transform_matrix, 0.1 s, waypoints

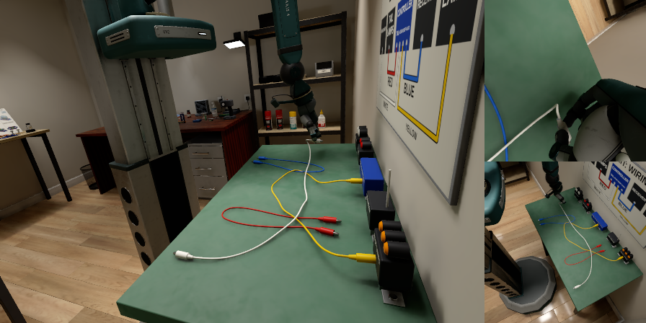R 438 265 56, 48 -36 -80, -16 86 -49, 1, tips 19 36 106, 18 58 107, 6 46 63. Base. Camera 716 -506 298, -58 75 -33, 81 57 -12
matrix: -0.862 -0.165 0.480 0.438 -0.366 0.857 -0.362 0.265 -0.352 -0.488 -0.799 0.056; gripper: 0.001; thumb: 0.019 0.036 0.106; index: 0.018 0.058 0.107; middle: 0.006 0.046 0.063
base: 0.000 0.000 0.000

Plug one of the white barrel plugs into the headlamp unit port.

matrix: -0.847 -0.225 0.481 0.486 -0.428 0.825 -0.368 0.311 -0.314 -0.518 -0.796 0.044; gripper: 0.000; thumb: 0.021 0.055 0.094; index: 0.022 0.041 0.095; middle: 0.006 0.045 0.063
base: 0.000 0.000 0.001
